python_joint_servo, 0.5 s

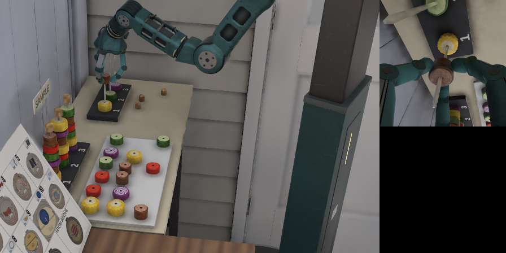R joints -11 23 92 -17 -72 -146, 583 76 133, 12 10 -99, -93 37 -8, 28, tips 0 -23 152, 19 11 152, -19 11 152. Torso joints 727. Base. Camera -451 1400 894, 42 -77 -48, -86 -51 6
arm.servo_j([-0.189, 0.393, 1.601, -0.303, -1.263, -2.548])
arm.gripper.move(0.028)
arm.move_thumb(0.000, -0.023, 0.152)
arm.move_index(0.019, 0.011, 0.152)
arm.move_middle(-0.019, 0.011, 0.152)
torso.move(0.727)
base.move(0.000, 0.000, 0.000)

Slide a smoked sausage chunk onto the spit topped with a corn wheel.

arm.servo_j([-0.107, 0.183, 1.590, -0.185, -0.792, -2.451])
arm.gripper.move(0.014)
arm.move_thumb(0.000, -0.020, 0.151)
arm.move_index(0.016, 0.008, 0.151)
arm.move_middle(-0.015, 0.008, 0.150)
